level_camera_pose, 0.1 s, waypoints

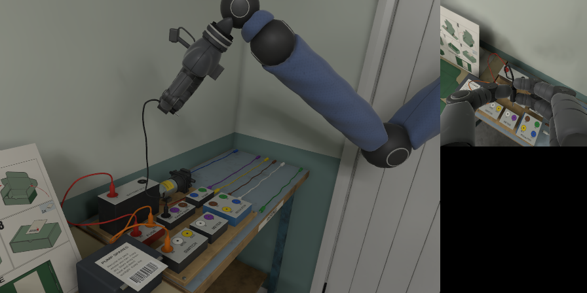R -111 150 667, -55 83 11, 11 -5 99, 4, tips 0 -15 158, 15 9 160, -15 14 160. Base. Camera 1304, 3 33 94, 100 -8 0
R472538417445583511511495599004t500500500i500500500m500500500 B500500500

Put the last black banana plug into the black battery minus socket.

R454541414436576513515496599000t500506497i500495497m500495498
